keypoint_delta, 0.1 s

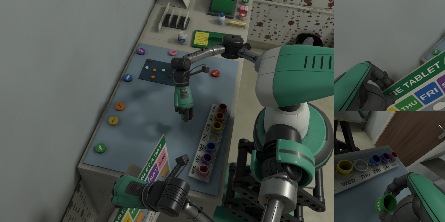R 107 1068 804, 0 100 0, 17 0 -99, 31, tips 15 25 124, 24 70 125, 6 70 125, -10 43 56, -22 42 50. L -81 808 325, -13 99 6, 89 14 -44, 0, tips 14 -39 124, 24 -53 125, 5 -53 125, -10 -43 56, -22 -42 51. Base. Camera 1172, 2 79 61, 100 -2 0

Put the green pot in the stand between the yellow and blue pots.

R534499478499501482506501515t502515496i499493498m500494498r500500500l500500500 L501499500499500500499499500t501489496i499506498m501506497r500500500l500500500 B500500500
